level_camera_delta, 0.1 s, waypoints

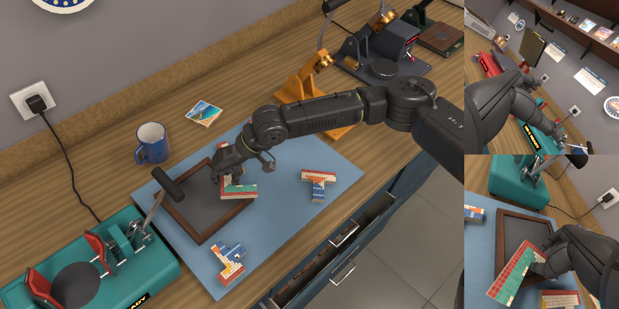R -19 764 511, 1 100 -5, -100 0 -6, 11, tips 13 23 104, 13 58 105, 6 37 54, -8 33 50, -15 29 52. L -89 538 -4, -26 3 97, 96 8 25, 81, tips 13 10 103, 18 -89 104, 3 -89 105, -11 -90 102, -24 -88 86. Base. Camera 1700, 0 79 62, 100 1 0

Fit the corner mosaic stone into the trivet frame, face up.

R476499475500475500489t505537480i508461478m500500500r500500500l501500500 L500500500500500500500 B500500500
